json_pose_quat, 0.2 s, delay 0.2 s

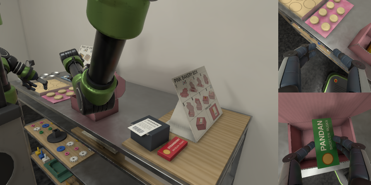R 532 244 120, 46 -27 -84, -35 -93 11, 48, tips 0 -32 145, 12 29 146, -12 36 147. L 405 483 141, 58 20 -79, 34 -94 0, 44, tips 0 31 145, 12 -30 146, -12 -29 146. Base. Camera -202 -368 463, 85 38 -35, 41 -91 2
{"right": {"position": [0.532, 0.244, 0.120], "rotation": [0.102, 0.947, -0.156, 0.260], "gripper": 0.048, "thumb": [0.000, -0.032, 0.145], "index": [0.012, 0.029, 0.146], "middle": [-0.012, 0.036, 0.147]}, "left": {"position": [0.405, 0.483, 0.141], "rotation": [0.054, -0.932, -0.163, -0.320], "gripper": 0.044, "thumb": [0.000, 0.031, 0.145], "index": [0.012, -0.030, 0.146], "middle": [-0.012, -0.029, 0.146]}, "base": [0.000, 0.000, 0.000]}

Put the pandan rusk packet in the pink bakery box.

{"right": {"position": [0.539, 0.244, 0.064], "rotation": [0.125, 0.942, -0.156, 0.270], "gripper": 0.033, "thumb": [0.000, -0.023, 0.143], "index": [0.012, 0.022, 0.145], "middle": [-0.012, 0.026, 0.146]}, "left": {"thumb": [0.000, 0.032, 0.145], "index": [0.012, -0.030, 0.147], "middle": [-0.012, -0.030, 0.146]}}
